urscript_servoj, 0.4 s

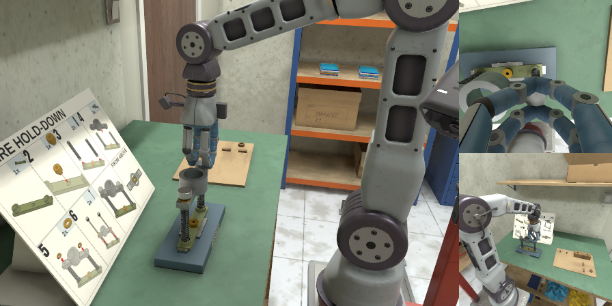R joints 10 -5 117 0 68 82, 680 -65 154, 0 0 -100, -4 -100 0, 0, tips 19 -4 144, 18 5 145, -18 5 145, -18 -4 146. Torso joints 245. Base. Camera 491 690 533, 15 -90 -42, -98 -18 3
servoj([0.1795, -0.0828, 2.0451, 0.0014, 1.1834, 1.4358])
rq_move(255)
set_thumb([0.019, -0.004, 0.144])
set_index([0.018, 0.005, 0.145])
set_middle([-0.018, 0.005, 0.145])
set_ring([-0.018, -0.004, 0.146])
set_torso([0.245])
set_base([0.000, 0.000, 0.0000])

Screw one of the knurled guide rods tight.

servoj([0.1764, -0.0861, 2.0484, -0.0037, 1.1782, 2.3912])
set_thumb([0.019, 0.025, 0.124])
set_index([0.018, -0.038, 0.109])
set_middle([-0.018, -0.036, 0.110])
set_ring([-0.018, 0.040, 0.107])
set_base([0.000, 0.000, -0.0002])
